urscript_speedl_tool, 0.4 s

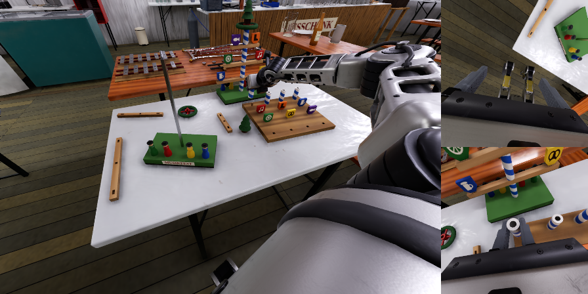R 141 334 708, -19 64 74, 97 0 25, 22. L -306 96 120, 0 100 0, 79 0 61, 110. Base. Head -38 45. Camera 451, 0 71 71, 100 0 0

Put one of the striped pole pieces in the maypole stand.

speedl(in_tool([0.049, -0.171, -0.156, 0.56, 0.00, -0.47]), a=5) # right
rq_move(255) # right
speedl(in_tool([0.000, 0.000, 0.000, 0.00, 0.00, 0.00]), a=5) # left
rq_move(0) # left
set_base([0.000, 0.000, 0.000])
set_head([0.00, 0.00])
